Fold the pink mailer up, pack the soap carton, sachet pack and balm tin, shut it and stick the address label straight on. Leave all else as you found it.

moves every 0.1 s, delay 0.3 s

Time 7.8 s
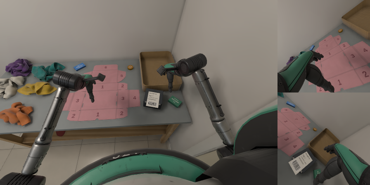C554 R537610348500600500479500598096t515488623i521606624m504606625r487607622l472604602e578600258 L441617338500600501520501402096t515512623i521394624m504394625r487393622l472396602e422599238

hold
B500502500
B499507498
B498514496
B497521494
B496528493
B495534492
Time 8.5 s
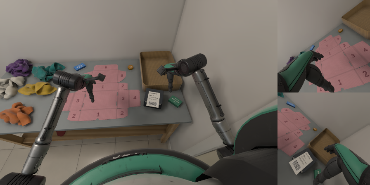C554 R536611347500600500479500598096t515488623i521606624m504606625r487607622l472604602e577600257 L441617338500600500520500402096t515512623i521394624m504394625r487393622l472396602e421599237

B495540490
B495544489
L499500500 B494547488
B493550487
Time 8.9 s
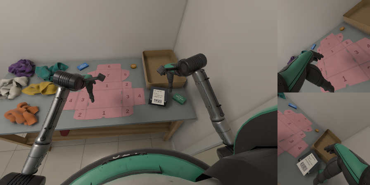C554 R536610348500600500479500598096t515488623i521606624m504606625r487607622l472604602e578600258 L441617338500600501520501402096t515512623i521394624m504394625r487393622l472396602e422599238

B493552487
B493553487
B494553486
B494552486
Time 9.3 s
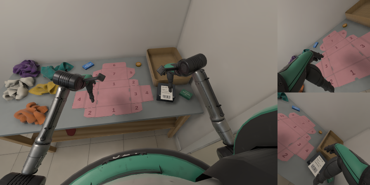C554 R536610348500600500479500598096t515488623i521606624m504606625r487607622l472604602e578600257 L441617338500600501520501402096t515512623i521394624m504394625r487393622l472396602e422599237

B494550487
B494547489
B494542489
B495538490
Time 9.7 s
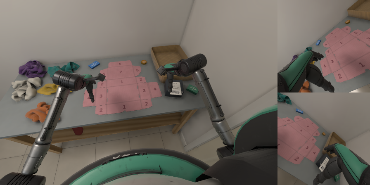C554 R537610348500600500479500598096t515488623i521606624m504606625r487607622l472604602e579600257 L441618338500600501520501402096t515512623i521394624m504394625r487393622l472396602e422599238

B496533492
B496527494
B497519495
B498513496
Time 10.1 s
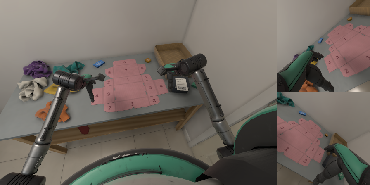C554 R537610348500600500479500598096t515488623i521606624m504606625r487607622l472604602e579600258 L441617338500600501520501402096t515512623i521394624m504394625r487393622l472396602e422599238

hold
hold
hold
hold
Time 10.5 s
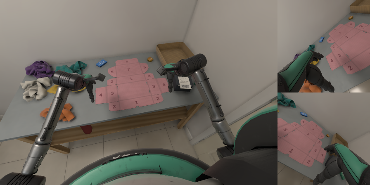C554 R537610348500600500479500598096t515488623i521606624m504606625r487607622l472604602e579600258 L441618338500600501520501402096t515512623i521394624m504394625r487393622l472396602e423599238

hold
hold
Lt502499500i500499499
Lt527482502i501494497m500494499r500498500
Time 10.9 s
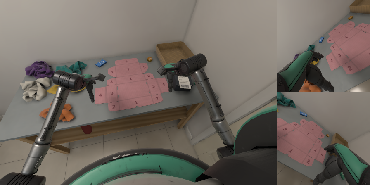C554 R536610348500600500479500598096t515488623i521606624m504606625r487607622l472604602e578600257 L441617338500600501520501402096t515512623i521394624m504394625r487393622l472396602e422599237

Lt554452492i503477488m500480496r499489496l498497498
Lt557424473i504470481m500466488r497476488l495493495
Lt526411455i504473480m500466484r496471483l491486489
Lt489427458m501478486r497480487l490484485
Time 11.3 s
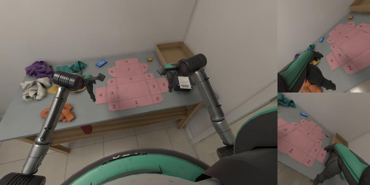C554 R537610348500600500479500598096t515488623i521606624m504606625r487607622l472604602e578600258 L441617338500600501520501402094t543495625i522386620m504386624r487390621l472395602e422599238

Lm501490491r498490492l493488488
Lt482483491i501497496m500493493r499493493l497495494
Lt491495498i501497496m500495494r499494493
Rt502501500i500502499 Ll499496495
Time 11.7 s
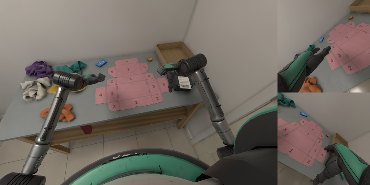C554 R537610348500600500479500598096t515488623i521606624m504606625r487607622l472604602e578600258 L441617338500600501520501402031t564402577i526360601m505352608r483362605l462381590e422599238

Rt527518502i501506497m500506499r500502499 Lt498499500m500499498
Rt554548492i503523487m500519496r499511496l498503498 Lt500499499r500499499
Rt557576473i505533478m500534487r497525488l495508495
Rt526589455i505533474m500534484r496529483l491514489
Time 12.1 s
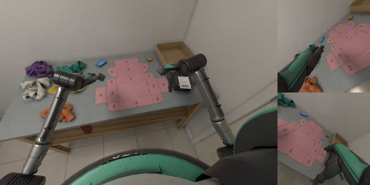C554 R537610348500600500479500598096t522492624i521606624m504607625r487607621l472604602e578600257 L441617338500600501520501402029t555397575i527357597m504347602r483356598l461380589e422599238

Rt489573458i503522480m501526482r497520487l490516486 Lt501500500
Ri501509490r498510492l493510490
Ri501504495m500507493r499508492
Rt492505498i500502497m500503497l499502497 Lt499500500
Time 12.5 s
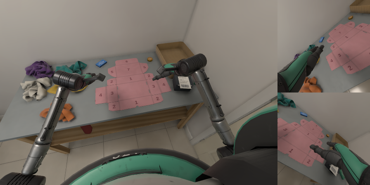C554 R537610348500600500479500598042t574586584i526639602m504647609r484637606l464617593e578600258 L441617338500600501520501402029t556396574i527357597m504347602r483355597l461379588e422599238

R499501508499499500500i500501499l500500499 L501500507499501500500t498499500
R495504529498498499500t498501500 L503500525497502500500
R492506548496497499500l499503496 L504500542496503499500t499500500
R491507556495496499500t499501499 L504501549496503499500
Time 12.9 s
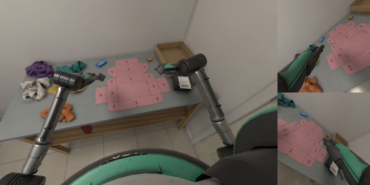C554 R536611349500600500479500598030t556603575i527644596m504653602r483644598l461619589e578600259 L441618339500600500520500402030t557397574i527357597m504347602r483355597l461379588e422599239

R492507557496496499500 L504501549496504500500e503476546
R491506554496496499500 L505500547496504500500e498469547
R491505553497496499500 L504498546496503499500e497462546
R491506554497497499500 L504499546496503499500e504458546
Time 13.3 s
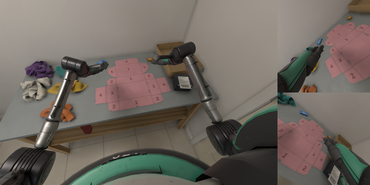C554 R533614370502600493474508596029t555604574i527643597m504653602r483644598l461620589e571594278 L443618357501600493515493401029t556396574i527357597m504347602r483355597l461379588e425592257

R491506551497497499500 L502499544497503499500t500499500e514459541
R493505540498497499500 L502500536498502499500l500501500
R495503531499498500500 L503499528499502500500
R496503527499498500500 L503499523499502500500
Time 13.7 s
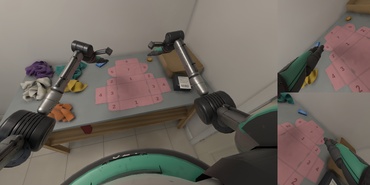C554 R530616393505599486469515594029t555604574i527643597m504653602r483644598l461620589e560580299 L445618377501599485510485402030t556397574i527357597m504347602r483355597l461379588e428575278

R496502522 L503499518499501500500l499496495
R497500511 L501499510
R499500503
hold
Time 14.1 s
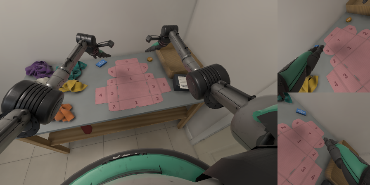C554 R528618405505598483466518592029t555604574i527643597m504653602r483644598l461620589e552563309 L446618388501598482507482402029t556396574i527357597m504347602r483355597l461381590e438559288

hold
hold
R500500500
R500503500 L500503500e498503500
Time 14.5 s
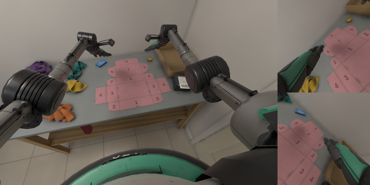C554 R528618406505599484466517593029t555604574i527643597m504653602r483644598l461620589e551562310 L446618389501598483508483402029t556396574i527357597m504347602r483355597l461379588e440557289

R500508500e498507501 L500508500e499510500
R500514500499499500500e498515501 L500514500e500518500
R499519500e499522501 L501520500e500525500
R499525500e500527500 L500525500e500528500
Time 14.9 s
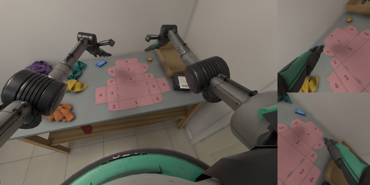C554 R528619406505599484466517593029t555604574i527643597m504653602r483644598l461620589e551562310 L446618388501599483508483402029t556396574i527357597m504347602r483355597l461379588e439558289

R500525501e500527500 L500525501e500527500
R500523500e501527500 L500523500e499527500
R500520499e501526500 L500519500e498527500
R500518500e501525500 L500518500e498526500
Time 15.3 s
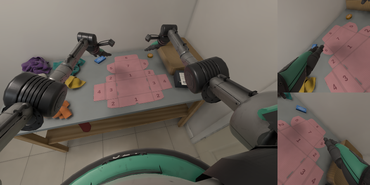C555 R528620405506598483466517592029t555604574i527643597m504653602r483644598l461620589e551563309 L446620387501598483508483402029t556396574i527357597m504347602r483355597l461379588e440560288

R500518500e501526501 L500518499e497526500
R500518500e502526501 L500518499499500500500e497527500
R500519500e502527501 L500519500e498527501
R501520500e501528501 L501521500e498529501
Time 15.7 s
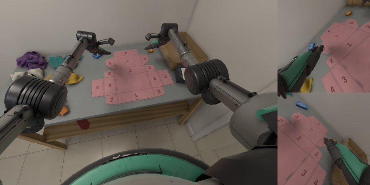C556 R528620403506598483466517592029t555604574i527643597m504653602r483644598l461620589e552566307 L446620385501598483508483402029t556396574i527357597m504347602r483355597l461379588e439563286

R501521500e501529501 L500521500e497530500
R500520499e502528501 L500520500e497530500
R500519499e502528501 L500519500e498529500
R500518500e501527501 L500519500e498529500
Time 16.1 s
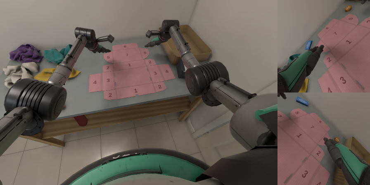C557 R529619400506598483466517592029t555604574i527643597m504653602r483644598l461620589e553568304 L447619383501598482508482402029t556396574i527357597m504347602r483355597l461379588e439565283

R500518500e502527502 L500518500e498530500
R500517500e502528502 L500516500e497530500
R500513500e502529502 L500512500e497530501
R500506500e501519501 L500506500501500500500e499521500
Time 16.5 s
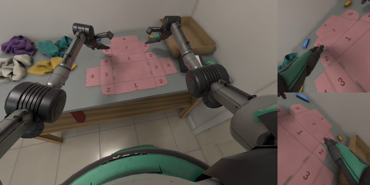C559 R529617397506598483466517592029t555604574i527643597m504653602r483644598l461620589e555571302 L448618380501598482508482402029t556396574i527357597m504347602r483355597l461379588e438568280

Re501507500 Le501508500
R500497500 L500497500
hold
L500502499
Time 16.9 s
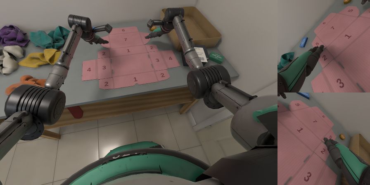C560 R530613394506598484466517592029t555604574i527643597m504653602r483644598l461620589e556572299 L448613377501599483508483402029t556396574i527357597m504347602r483355597l461379588e438570277

hold
R500506500500501499500 L500506500
R500519499 L500519499499501500500
R500530498 L501531499
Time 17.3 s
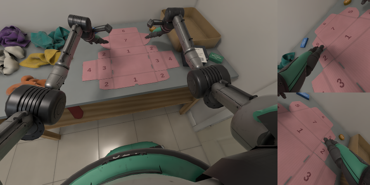C560 R530614395506598483466517592029t555604574i527643597m504653602r483644598l461620589e556572300 L448614377501599483507483402029t556396574i527357597m504347602r483355597l461379588e438570278

R500529499 L501529499
R500521500 L501520499
R500510499 L500510499
L500506499m500501502
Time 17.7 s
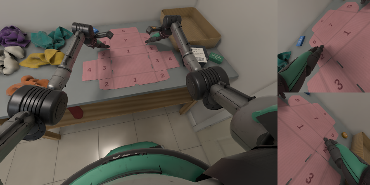C560 R530624395506598483467518593029t555604574i527643597m504653602r483644598l461620589e555573299 L448624377501598482507482402029t556396574i527357597m504347602r483355597l461379588e440571278

R501504500 Lm500501502
Rm500497503
Rm500497504 Lm501504504
R499502497m500497504 L501503497m501504505
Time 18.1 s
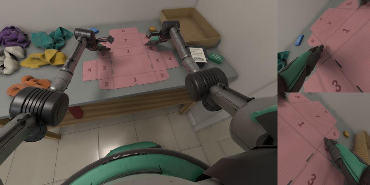C560 R530626395506599485467516593030t555604574i527643597m504655599r483644598l461620589e555574299 L449626378501599484507484402031t556396574i527357597m504344599r483355597l461379588e440571278

R494501489e506509493 L506501490m501505506e495508494
R490500479498500499500e511516488 L508499481497500499500m501504506
R489499470497500499500 L502498472496500499500m501506507
R490499465496500499500 L495498466495500499500m501505506e477518479
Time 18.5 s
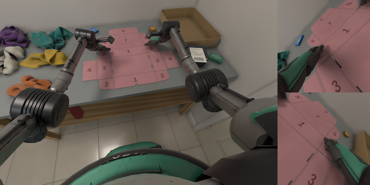C560 R529626393506599485467516593030t555604574i526643597m503655600r483644598l461620589e556576297 L450626376501599484507484402031t556396574i527356596m504344599r483355597l461379588e439573276

R490498463496500499500m502496505 L491498464m501504504e468513478
R491499463496500499500 L490500463495500500500m500504504e471512477
R491499464495500499500m502495505 L491499463495500499500
R492499464495500499500 L491499463495500499500m499504505
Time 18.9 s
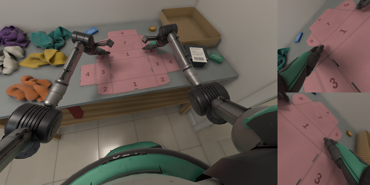C560 R525625379507598483467519593030t555604574i526643597m503655600r483645598l461620589e560585288 L449624363501598481507481402029t556396574i527357597m505346602r483355597l461379588e429582266

R491499464496500498500 L491499464495500500500
R491499463496500498500 L491499464495500500500m499505505
R491499463495499499500 L491499464495500499500m499504504
R492499464495499499500 L490499464495500499500m499504504
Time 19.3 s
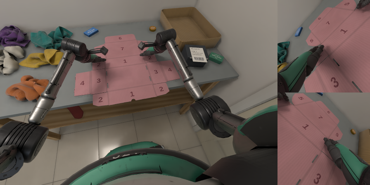C560 R521624364508597479468522592029t555604574i526643597m504654601r483645598l461620589e562591279 L445623348501597477506477403030t556396574i527357597m505346602r483355597l461379588e421587255

R491499464495500499500m502496505 L490499464495500500500
R492499468495500499500 L492500468495500500500m498504504
R495500481 L495500480
hold
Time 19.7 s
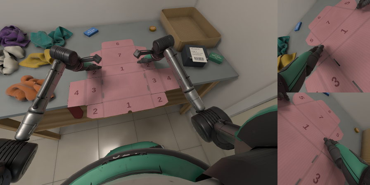C560 R517622349509597475468526591029t555604574i526643597m504654601r483645598l461620589e564596271 L441622333502597474506474404029t556396574i527357597m505347602r483355597l461379588e415590244

hold
R501487497499496500500 L495489502500502499500
R503474494500492501500 L490479504502505499500m500504504
R505480491502488503500m500499500 L483485505505509498500m501500500
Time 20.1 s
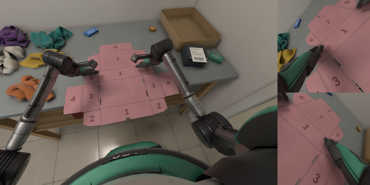C560 R516622344510596474468528591029t555604574i526643597m505654602r483645598l461620589e564597269 L440622328502596472506472404029t556396574i527357597m504347602r483355597l461379588e413591241

R506496486503484505500m499503497 L479501504508512497500m501497497
R506505484504483506500m498504496 L477510504509513497500m501496496
R506506486504483506500 L476512506510513497500
R506506487504483505500 L476513507510513497500
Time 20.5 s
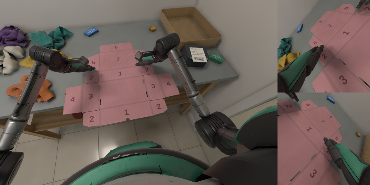C560 R518616340510597479452523584028t555604574i526643597m506651605r483645598l461620589e569597267 L434617330501598479493480402028t556396574i527357597m504349605r483355597l461379588e409589238

R505506488504483505500 L477513508510513498500
R504507489504483505500 L478513509510513497500
R504507490504483505500 L477513510510513497500
R503507491504483506500 L477513510510513497500
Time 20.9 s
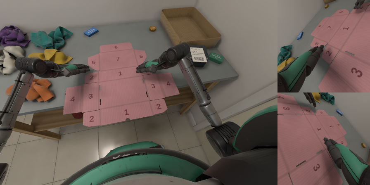C560 R520618335506599487430513570029t555604574i526643597m504654602r483645598l461620589e577597259 L424623334502600493473494404029t556396574i527357597m505347602r483355597l461379588e404588232

R502507491504483506500 L478512511510513498500
R501507491504483505500 L478513512510513498500
R500507491504483505500 L480512513510512498500
R499508489505483505500 L488507508506507498500
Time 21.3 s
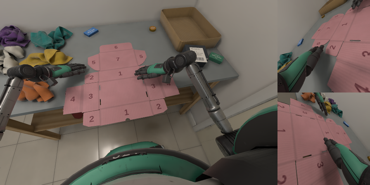C560 R521621331500600495413503550029t555604574i526643597m504654602r483645598l461620589e583596254 L414628339507600507454510412029t556396574i527357597m505347602r483355597l461379588e402586232

R498508488506483505500
R497508484507484505500
R497509481507484506500
R497510474509485506500 L500500500
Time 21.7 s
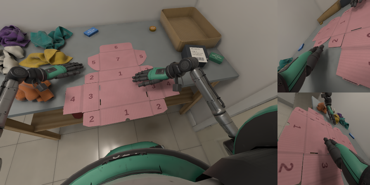C560 R520625326493600502404493526029t555604574i526643597m504654602r483645598l461620589e587595251 L409631343511598515445519419029t556396574i527357597m505347602r483355597l461379588e403586235

R497512468511487505500e508497465
R497516468511490504500
R497520472510493503500
R497523482508495502500
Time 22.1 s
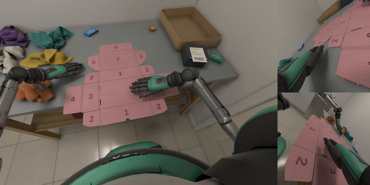C560 R518629316484598513401483502029t555604574i526643597m504654602r483645598l461620589e591594240 L409632343511598515445518418029t556396574i527357597m505347602r483355597l461379588e403586235

R497523491505497501500
R499516496i502500500m501501499
Ri501500500m502500500 L502501502501501500500
Rm501499501 L514503510502503499500
